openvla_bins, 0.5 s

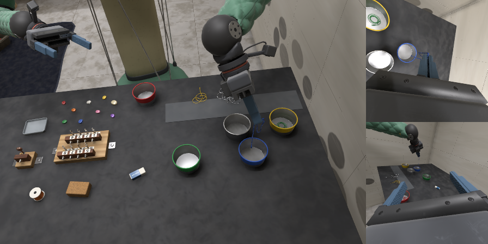R -319 -209 823, 82 44 -36, -54 39 -75, 110. L 175 -10 686, 43 87 25, -18 36 -92, 2. Camera 1512, -11 -61 -78

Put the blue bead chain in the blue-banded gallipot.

128 128 128 128 128 128 255 130 138 140 128 128 128 0
